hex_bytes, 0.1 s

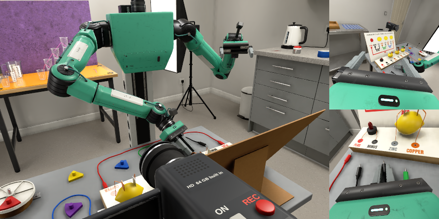R 84 492 757, 64 57 -51, -62 0 -78, 12. L 305 168 994, -19 18 -96, -98 2 20, 110. Camera 507, -1 38 92, 100 3 0

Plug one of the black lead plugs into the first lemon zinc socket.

8207F87F0800800800FFF800800800800800800000
